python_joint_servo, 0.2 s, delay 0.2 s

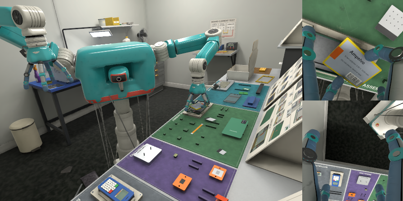R joints 145 80 -123 114 -52 83 136, 370 -296 290, 1 0 -100, 0 100 0, 126, tips 0 -73 123, 72 0 123, 0 72 123, -72 0 123. L joints 77 89 -87 130 -94 69 69, 348 348 45, 3 1 -100, 98 17 3, 50, tips 0 33 113, 79 0 121, 0 -30 112, -79 0 121. Torso joints 424. Base. Camera 1071 -146 447, -88 29 -39, 34 94 -7
right.servo_j([2.535, 1.399, -2.149, 1.997, -0.905, 1.442, 2.380])
right.gripper.move(0.126)
right.move_thumb(0.000, -0.073, 0.123)
right.move_index(0.072, 0.000, 0.123)
right.move_middle(0.000, 0.072, 0.123)
right.move_ring(-0.072, 0.000, 0.123)
left.servo_j([1.338, 1.547, -1.515, 2.278, -1.636, 1.210, 1.197])
left.gripper.move(0.050)
left.move_thumb(0.000, 0.033, 0.113)
left.move_index(0.079, 0.000, 0.121)
left.move_middle(0.000, -0.030, 0.112)
left.move_ring(-0.079, 0.000, 0.121)
torso.move(0.424)
base.move(0.000, 0.000, 0.000)

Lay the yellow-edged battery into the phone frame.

right.servo_j([2.531, 1.398, -2.151, 2.001, -0.908, 1.437, 2.381])
left.servo_j([1.279, 1.648, -1.527, 2.306, -1.628, 1.174, 1.504])
left.gripper.move(0.034)
left.move_thumb(0.000, 0.025, 0.109)
left.move_middle(0.000, -0.019, 0.107)
left.move_ring(-0.079, 0.000, 0.120)
torso.move(0.425)
